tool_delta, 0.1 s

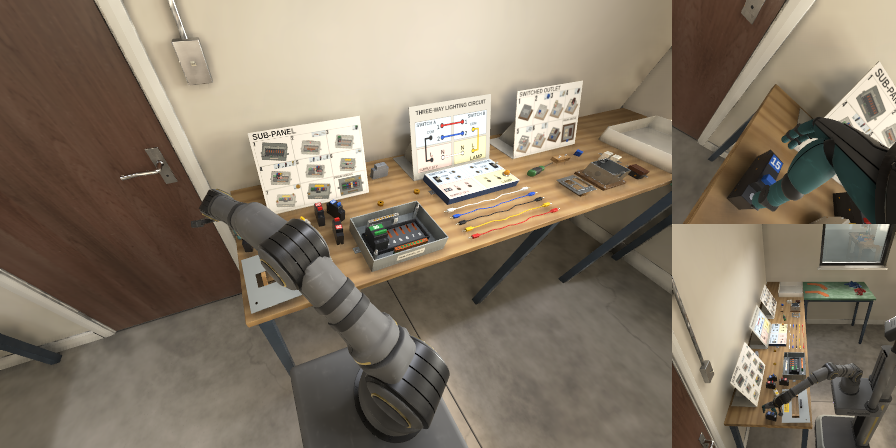R -306 592 533, 1 100 -1, -13 1 99, 72, tips 13 -3 105, 18 81 105, 3 82 105. Base. Camera 682, 0 74 68, 100 0 0

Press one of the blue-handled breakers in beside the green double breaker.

R495498513499501501499t500500500i499501500m500500500 B500500500
